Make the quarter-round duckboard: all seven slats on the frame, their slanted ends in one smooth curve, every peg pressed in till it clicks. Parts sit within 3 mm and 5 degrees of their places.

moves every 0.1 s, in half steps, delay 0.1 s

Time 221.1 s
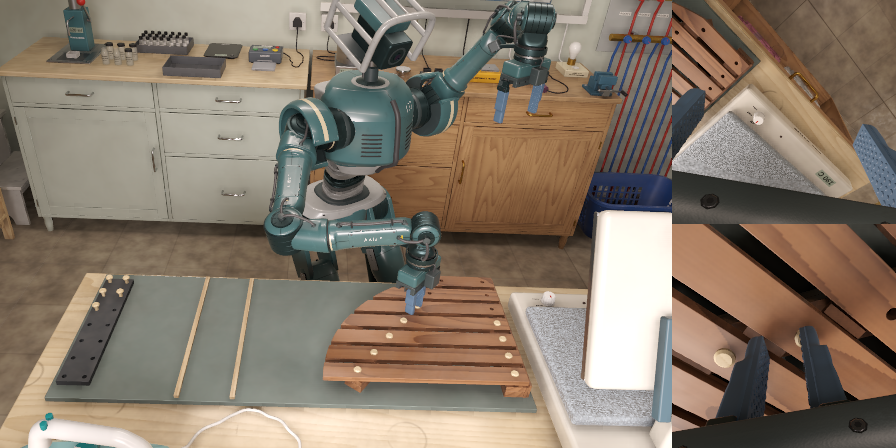C533 R559725507501600501561499579025e485681514 L613629568500600500580500560110e620593639

R444460499499520502500
R414472499500528500500
R397484498500534500500
R390494497500536500500e389476524
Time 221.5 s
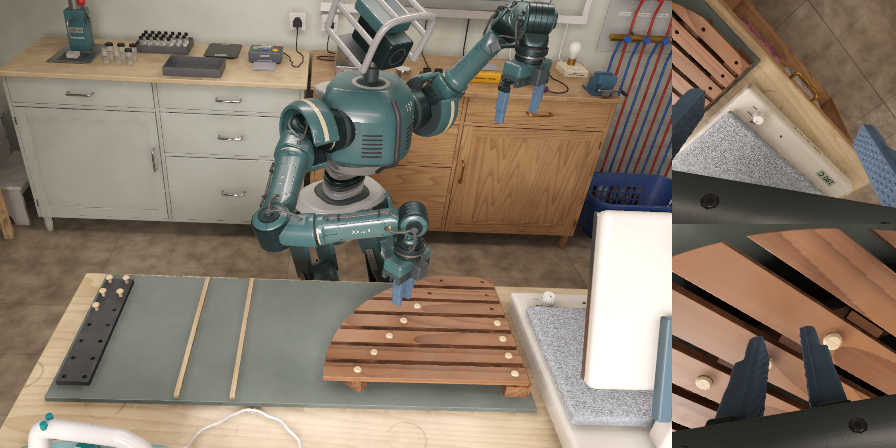C533 R549719507500600501570500571025e475678515 L613629568500600500580500560110e620593639

R389498499502536501500
R389500499502536501500
R387500498500536500500
R388500496500538500500
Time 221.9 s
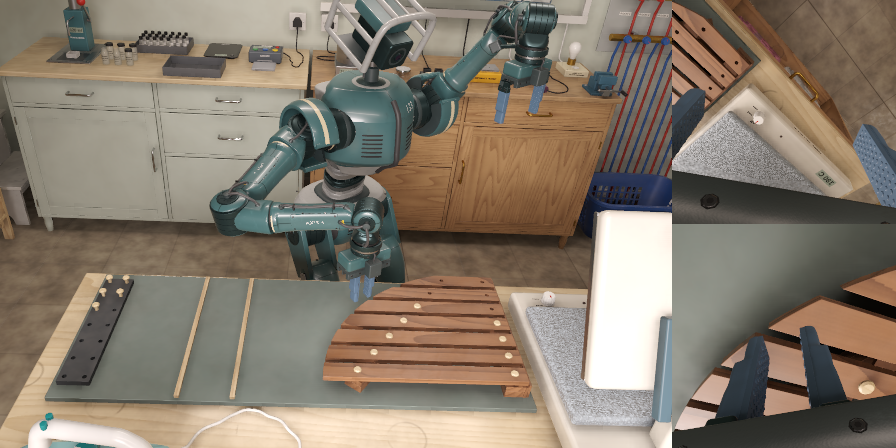C533 R525718506500600501587500550025e452672522 L613629567500600500580500560110e620593639

R389500499502538501500
R389500499502536501500
R390500497500536500500
R388500496500536500500
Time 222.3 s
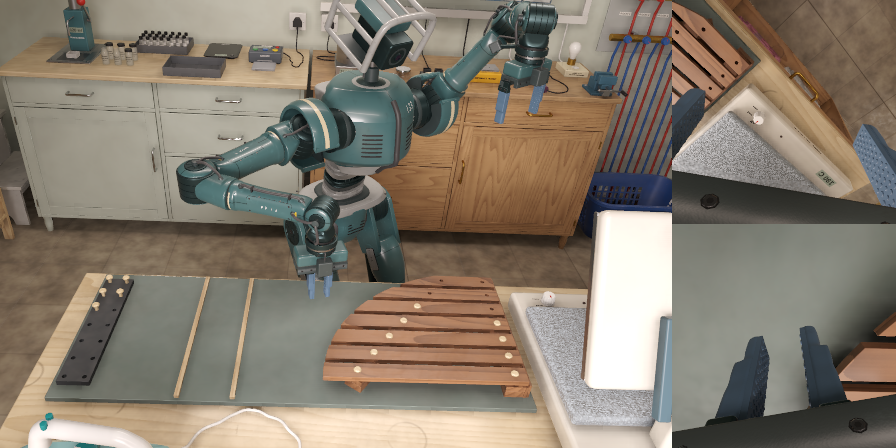C533 R501718506500600501597500525025e432661535 L613629567500600500580500560110e620593639

R388500496500536500500
R388500496502536501500e460444576
R387500498502538501500
R388500496500538500500
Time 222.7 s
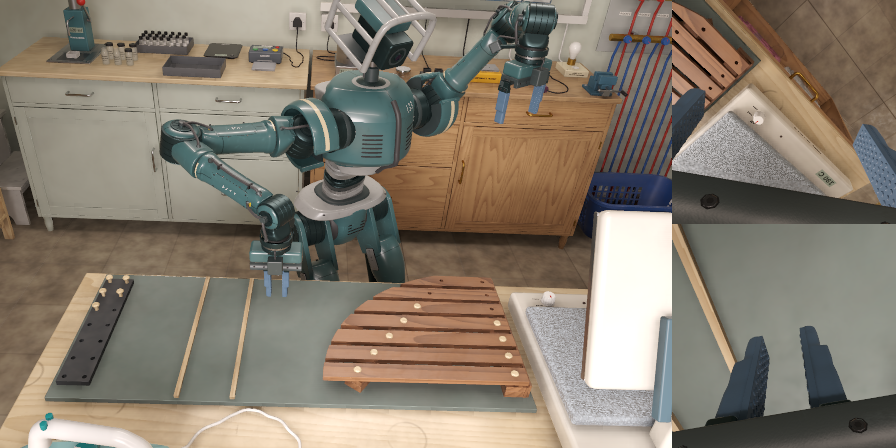C533 R478717505500600501600500498025e421646552 L613629568500600500580500560110e620593639

R387500498499536502500
R390500497499536502500
R390500497500536500500
R388500496500536500500e492488539
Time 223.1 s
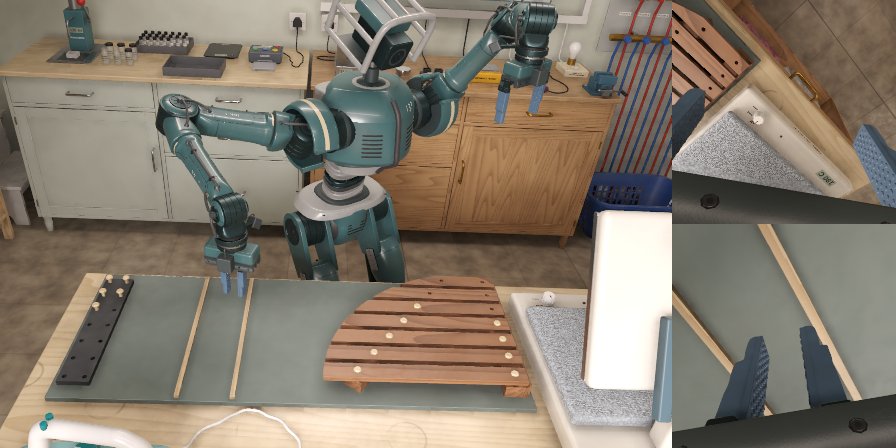C533 R454717505500600501596501471025e418637566 L613629567500600500580500560110e620593639

R388500496502536501500
R388500496502536501500
R388500496499536502500
R390502497499536502500
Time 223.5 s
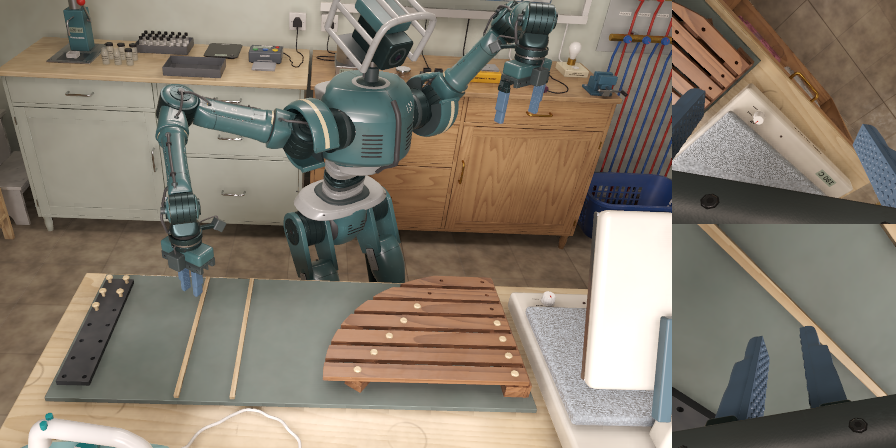C533 R430717504500600502585501447025e416635572 L613629567500600500580500560110e620593639

R389504499499536502500
R390510497500536500500
R390516497502536501500
R391522496502536501500
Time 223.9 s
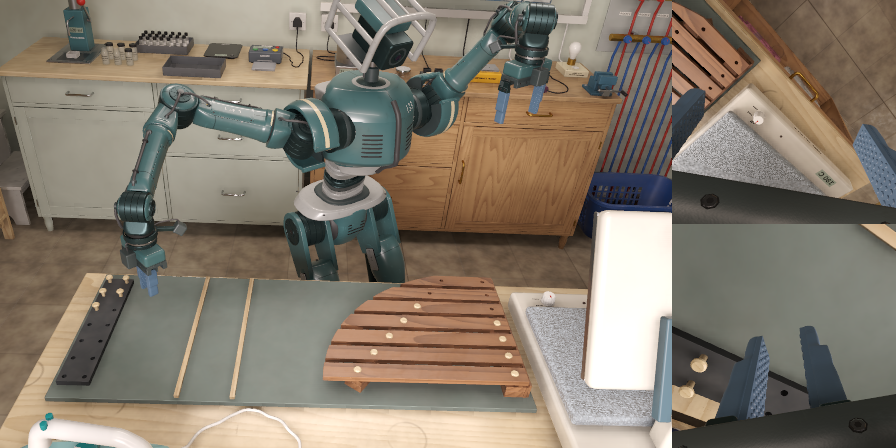C533 R406718504500600501567500426025e416637573 L613629568500600500580500560110e620593639

R397526495499534502500
R411524496499528502500
R430522498500522503500
R453516498500516503500
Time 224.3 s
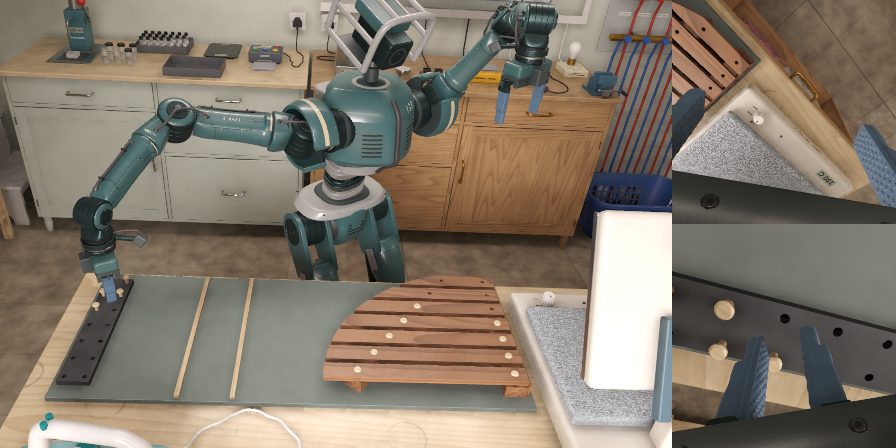C533 R385723503500600501548501412025e416643567 L613629567500600500580500560110e620593639

R471512498499510502500
R486506499
R493504499500502500500
hold
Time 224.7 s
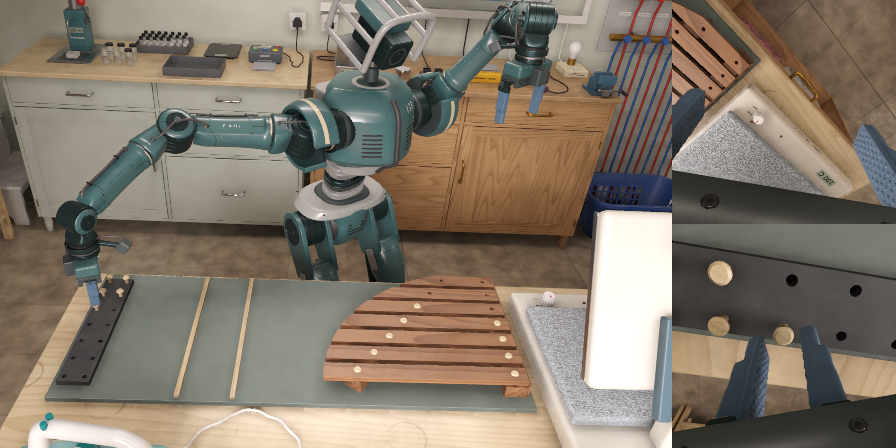C533 R378726503500600501540501408025e416647563 L613629567500600500580500560110e620593639

hold
hold
R502508501
R503516500
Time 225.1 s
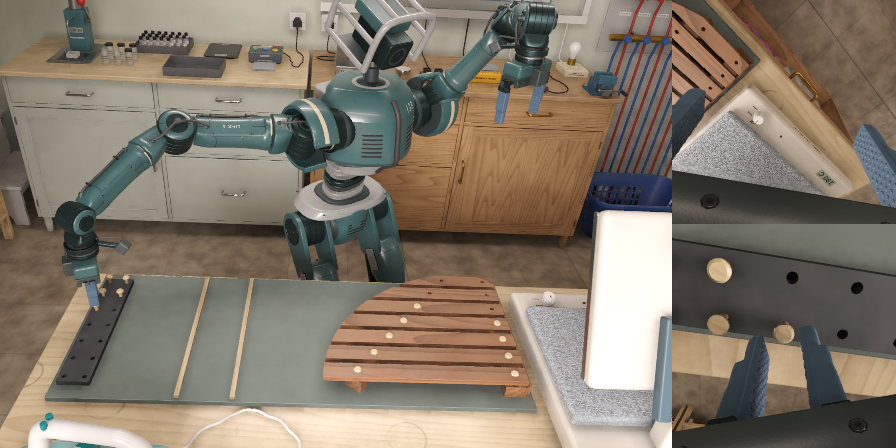C533 R377726503499600501540501408025e416647562 L613629567500600500580500560110e620593639

R501518498
R501516498
R500512500
hold
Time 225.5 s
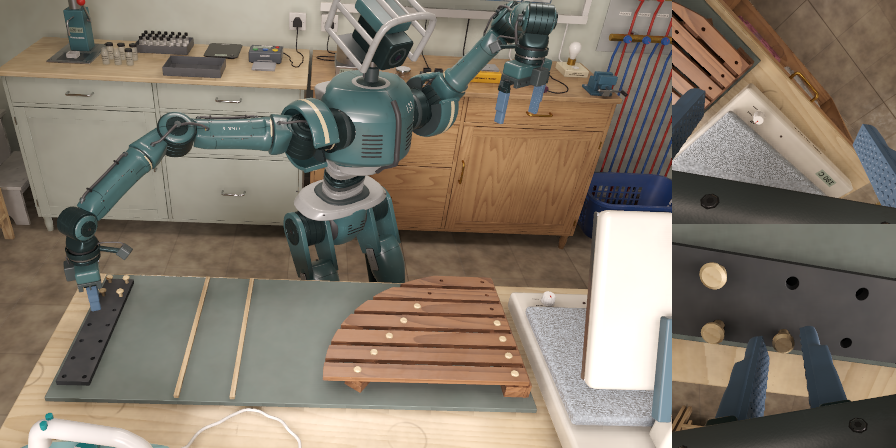C533 R378729503499600501540501408025e417648562 L613629567500600500580500560110e620593639

R500502500
hold
R500502500500500500475
R500500500
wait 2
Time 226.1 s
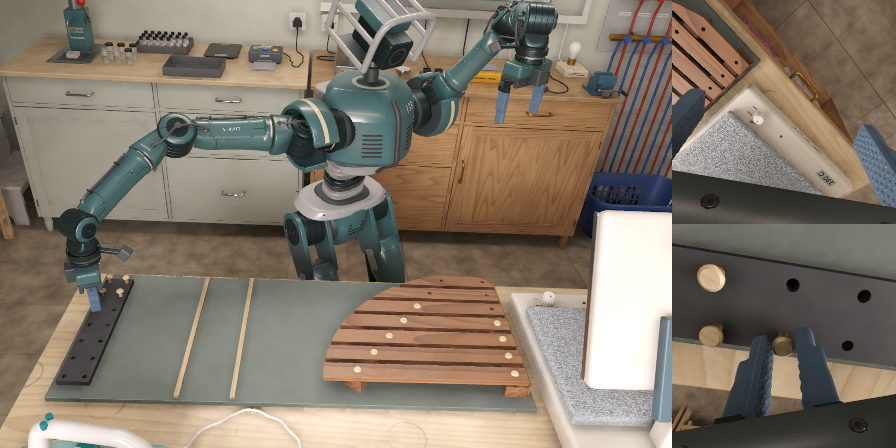C533 R378730503499600501540501408016e417649561 L613629567500600500580500560110e620593639

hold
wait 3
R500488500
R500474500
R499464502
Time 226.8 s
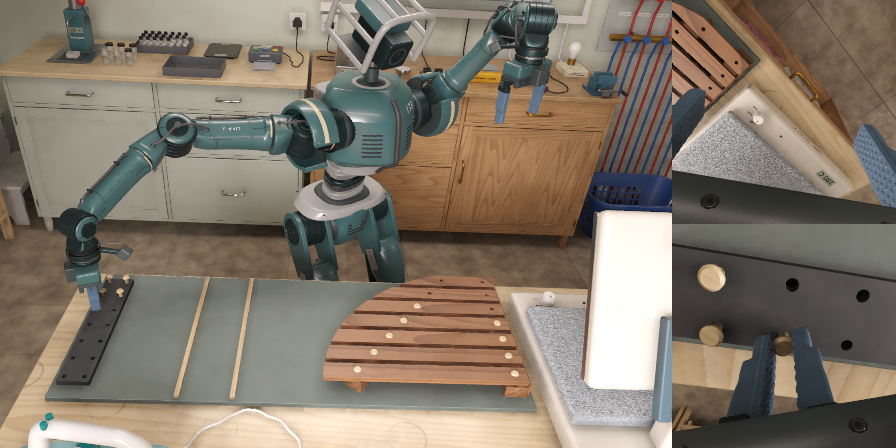C533 R378729503499600501540501408015e417648562 L613629567500600500580500560110e620593639

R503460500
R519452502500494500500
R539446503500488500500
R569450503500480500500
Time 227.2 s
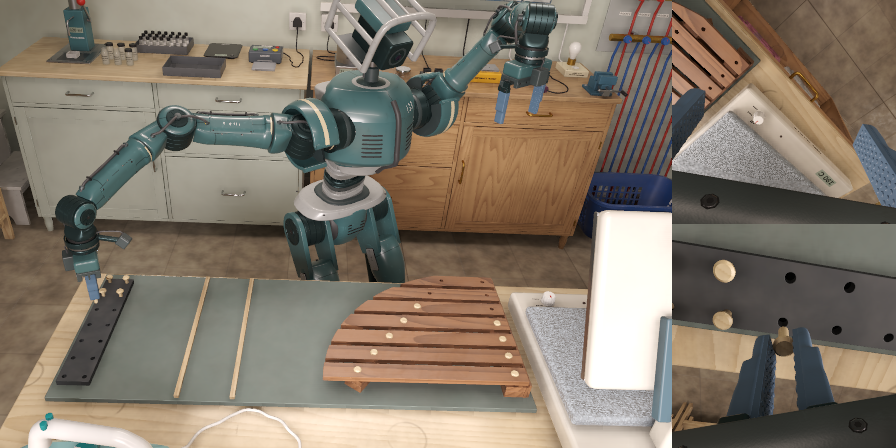C533 R379721503499600501541501409015e416644565 L613629567500600500580500560110e620593639

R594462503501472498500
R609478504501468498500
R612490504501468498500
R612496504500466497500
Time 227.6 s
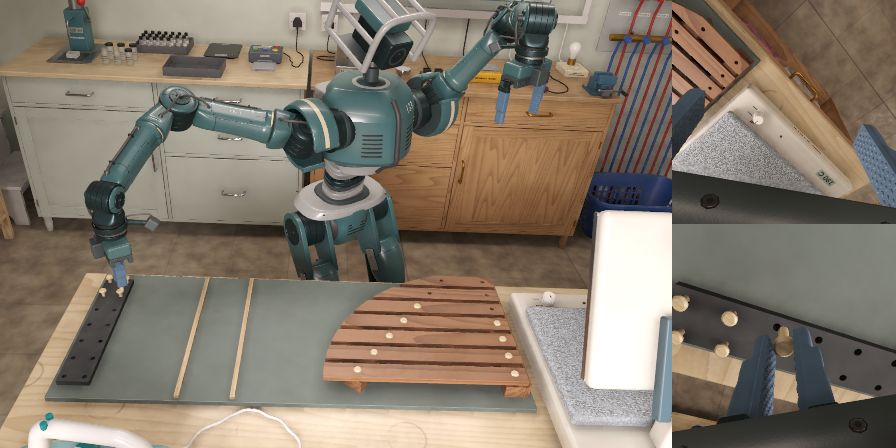C533 R397712503499600501557502418015e416636573 L613629567500600500580500560110e620593639

R613500505500466497500
R613500505500466500500
R613500502500466500500
R613500502501466498500
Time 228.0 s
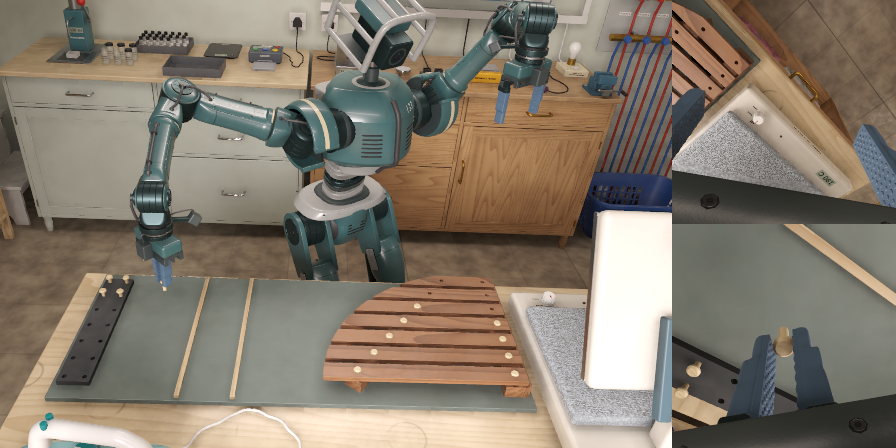C533 R421712504499600501576501435015e417632575 L613629567500600500580500560110e620593639

R613502505501468498500e501510480
R610502506501468498500e501516473
R612500504501466498500e504518462
R612500504500466500500e506522454
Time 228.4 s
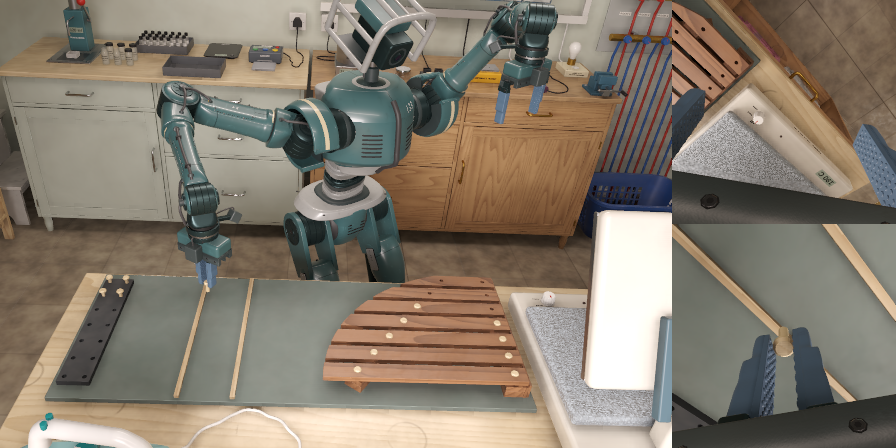C533 R445712505499600501589501455015e417634571 L613629567500600500580500560110e620593639

R612500504500466500500
R612500504500466497500
R612502504501468498500
R612500504500468500500
